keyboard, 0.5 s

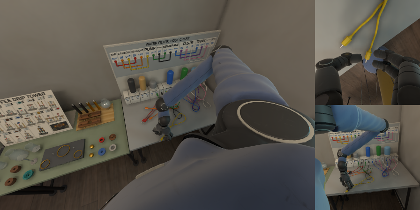R 37 859 351, -2 100 -1, 91 1 -42, 26, tips 0 -25 159, 15 24 160, -15 24 160. Base. Head -34 52. Camera 904, 0 79 62, 100 0 0

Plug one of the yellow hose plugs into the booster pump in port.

> d1 f14 q2
